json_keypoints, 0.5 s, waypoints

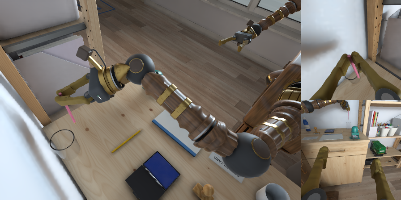R 405 -58 119, 13 98 -14, 95 -16 -25, 100. L 481 768 250, 52 76 -39, 82 -57 0, 5. Camera 142 822 596, 42 -48 -77, -69 -72 8
{"right": {"points": [389.0, -176.1, 135.9, 347.3, -48.6, 134.6, 461.8, -67.9, 104.3]}, "left": {"points": [418.4, 676.8, 296.0, 491.5, 760.9, 249.8, 470.9, 775.0, 249.7]}}

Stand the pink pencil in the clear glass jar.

{"right": {"points": [389.6, -176.7, 135.8, 347.6, -49.3, 134.5, 462.2, -68.3, 104.4]}, "left": {"points": [415.9, 739.0, 287.5, 487.4, 824.6, 242.1, 470.9, 836.0, 242.0]}}
